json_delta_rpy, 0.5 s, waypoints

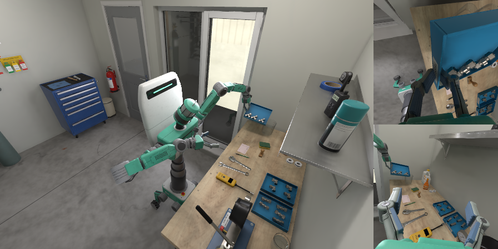R 404 -123 1355, 56 83 -7, 83 -55 6, 116. L 350 716 1141, 26 1 -96, 96 4 26, 4. Base. Camera 743 -861 2036, -48 66 -58, 81 59 0

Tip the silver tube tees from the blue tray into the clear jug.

{"right": {"position": {"x": -1.0, "y": -0.3, "z": 0.3}}, "left": {"position": {"x": -30.0, "y": -34.8, "z": -3.6}, "rotation": {"roll": -15.4, "pitch": 9.6, "yaw": -7.2}, "grip": 0.00}, "base": {"forward": 0.1, "left": 0.1, "turn_left": 0.0}}
